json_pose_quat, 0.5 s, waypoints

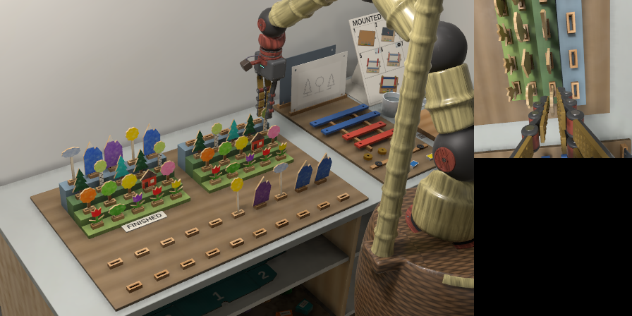R 675 218 142, 0 0 -100, 96 27 0, 12. Base. Camera -1031 849 1155, 80 -26 -55, -28 -96 4
{"arm": {"position": [0.675, 0.218, 0.142], "rotation": [0.001, -0.604, -0.797, -0.001], "gripper": 0.012}, "base": [0.000, 0.000, 0.000]}

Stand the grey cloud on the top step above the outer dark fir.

{"arm": {"rotation": [0.000, -0.606, -0.796, -0.001], "gripper": 0.024}}
